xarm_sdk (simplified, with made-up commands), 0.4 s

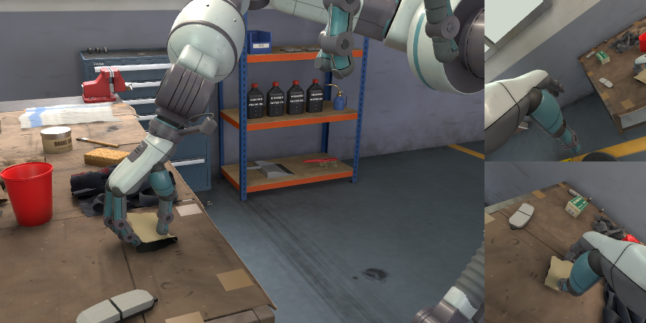R 796 -213 882, -12 1 -99, 99 -2 -12, 29, tips 21 34 153, 29 83 154, 6 83 154. L 651 187 1226, 0 0 -100, -100 0 0, 119, tips 22 14 152, 30 -130 154, 6 -130 154. Camera 985 520 1272, -43 -84 -33, -89 46 0
right.set_servo_cartesian([796.4, -212.9, 882.2, -173.1, -0.7, 89.0])
right.set_gripper_position(209)
right.move_thumb(21.3, 33.6, 153.1)
right.move_index(29.4, 83.4, 153.6)
right.move_middle(5.8, 83.1, 154.0)
left.set_servo_cartesian([651.5, 187.1, 1225.7, -180.0, 0.1, -90.1])
left.set_gripper_position(850)
left.move_thumb(21.5, 13.6, 151.9)
left.move_index(29.9, -129.6, 153.6)
left.move_middle(5.8, -130.1, 154.5)

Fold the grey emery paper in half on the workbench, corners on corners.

right.set_servo_cartesian([797.4, -213.3, 876.8, -183.3, -0.4, 89.1])
right.set_gripper_position(250)
right.move_thumb(21.2, 29.0, 153.1)
right.move_index(30.4, 86.2, 154.9)
right.move_middle(5.9, 86.5, 154.1)
left.set_servo_cartesian([651.7, 186.9, 1225.6, -180.0, 0.1, -90.1])
